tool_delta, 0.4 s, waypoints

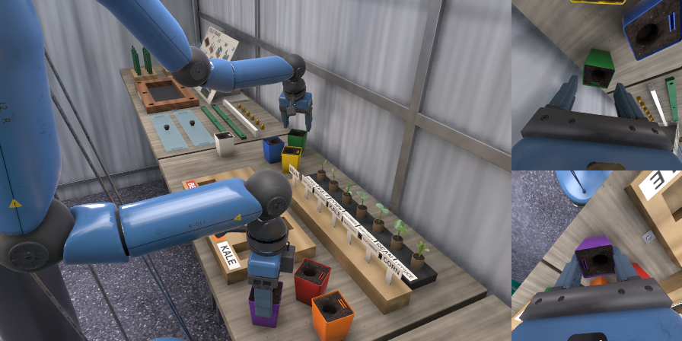R 15 548 487, 0 100 0, 19 0 98, 56. L 133 506 1169, 13 94 31, -92 0 39, 67. Base. Camera 1457, -1 50 86, 100 1 0

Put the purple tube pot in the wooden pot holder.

R501500484500500500497 L500500500 B500500500
